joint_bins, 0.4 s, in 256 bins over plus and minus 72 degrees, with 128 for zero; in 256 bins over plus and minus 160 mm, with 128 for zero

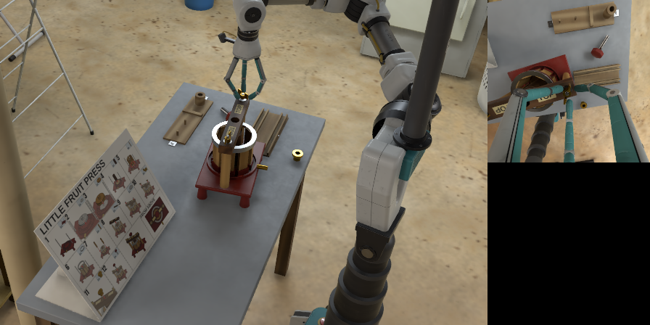R joints 117 45 -105 92 -75 94 -17, 537 -192 248, 0 -4 -100, -48 -88 3, 28, tips 0 -20 199, 18 10 200, -17 12 200. Torso joints 336. Base. Camera -194 1241 1378, 33 -67 -66, -87 -50 7

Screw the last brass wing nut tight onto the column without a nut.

129 132 126 127 127 128 119 73 128 124 128 131 130 128 126 129 128 128 128 128 128
